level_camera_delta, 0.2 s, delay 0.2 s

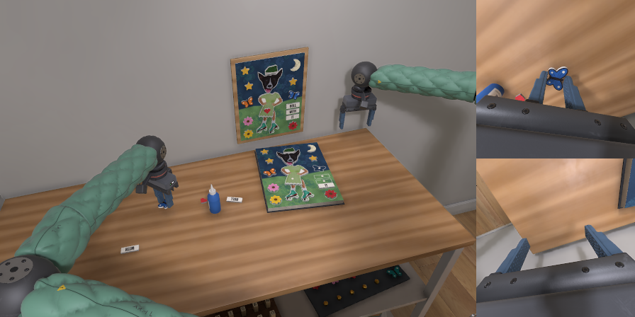R 408 751 1109, 0 100 0, -100 0 -9, 99. L -288 779 765, 0 100 0, -84 0 54, 29. Base. Camera 835, -4 63 78, 100 7 0

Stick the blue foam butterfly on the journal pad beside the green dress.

R500501501500500500500 L574497579500527501495 B500500500
